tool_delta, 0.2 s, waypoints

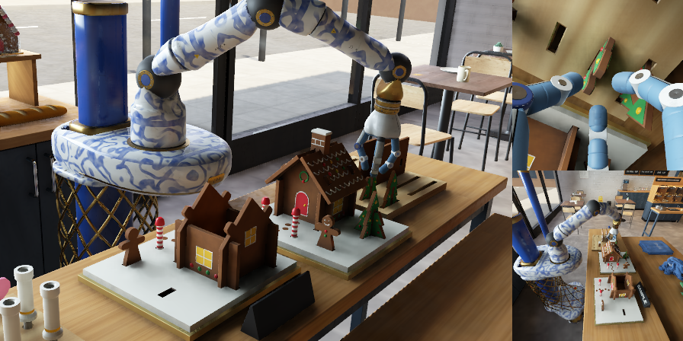R 318 475 1418, -6 100 6, 75 8 -65, 30, tips 0 -23 146, 20 12 146, -19 12 146. Base. Camera 573, 2 33 94, 100 -6 0

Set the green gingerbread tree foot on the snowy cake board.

R500501516i500500500m500500500 B500500500
